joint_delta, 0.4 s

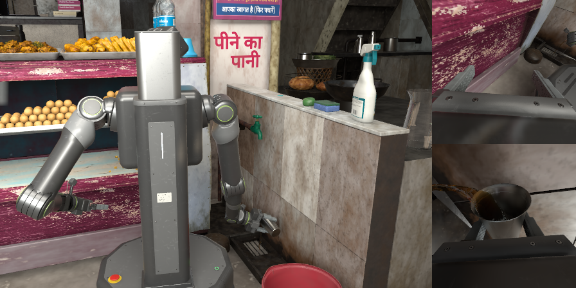R joints 8 10 34 -67 -69 -128, 324 -529 202, -3 -94 -35, -14 -34 93, 63. L joints -37 32 107 -74 38 -90, 294 289 391, 68 -61 -42, -65 -76 4, 110. Torso joints 338. Camera -1312 28 1107, 95 -16 -27, -17 -99 0

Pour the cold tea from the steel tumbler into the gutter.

R498500507502499387491
